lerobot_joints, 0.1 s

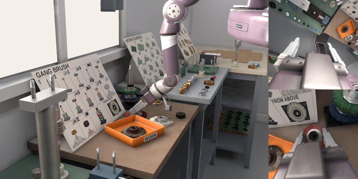R joints 14 87 40 60 0 -52 0, 476 -292 33, 69 -17 -70, -24 -97 0, 63. L joints 18 29 0 96 0 55 -18, 467 318 489, 0 0 -100, 0 -100 0, 94. Torso joints 894. Base. Camera 357 935 497, 10 -95 -29, -99 -11 1
{"right_j1.pos": 14.2, "right_j2.pos": 86.8, "right_j3.pos": 40.1, "right_j4.pos": 59.9, "right_j5.pos": -0.4, "right_j6.pos": -52.4, "right_j7.pos": 0.3, "right_grip.pos": 66, "left_j1.pos": 17.8, "left_j2.pos": 28.8, "left_j3.pos": -0.3, "left_j4.pos": 96.3, "left_j5.pos": 0.0, "left_j6.pos": 55.2, "left_j7.pos": -17.8, "left_grip.pos": 100, "t1.pos": 893.9, "forward.pos": 0.0, "left.pos": 0.0, "turn_left.pos": 0.0}

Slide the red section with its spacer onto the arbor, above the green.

{"right_j1.pos": 14.2, "right_j2.pos": 86.7, "right_j3.pos": 40.0, "right_j4.pos": 59.9, "right_j5.pos": -0.3, "right_j6.pos": -52.0, "right_j7.pos": 0.2, "right_grip.pos": 66, "left_j1.pos": 17.8, "left_j2.pos": 28.8, "left_j3.pos": -0.3, "left_j4.pos": 96.3, "left_j5.pos": 0.0, "left_j6.pos": 55.2, "left_j7.pos": -17.8, "left_grip.pos": 100, "t1.pos": 893.9, "forward.pos": 0.0, "left.pos": 0.0, "turn_left.pos": 0.0}
